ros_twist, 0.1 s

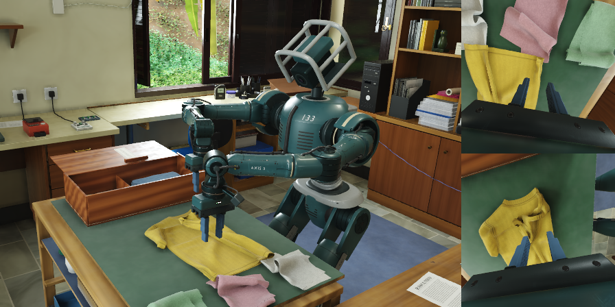R 463 -79 144, 1 1 -100, -100 1 -1, 35. L 616 215 143, 3 0 -100, 100 -1 3, 35. Base. Camera 1245 1151 764, -56 -76 -32, -81 58 3

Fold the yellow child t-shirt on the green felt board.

right_twist: {linear: {x: 0.000, y: 0.000, z: 0.000}, angular: {x: 0.00, y: 0.00, z: 0.00}}
right_gripper: {position: 0.035}
left_twist: {linear: {x: 0.000, y: 0.000, z: 0.000}, angular: {x: 0.00, y: 0.00, z: 0.00}}
left_gripper: {position: 0.035}
cmd_vel: {linear: {x: 0.000, y: 0.000}, angular: {z: 0.00}}
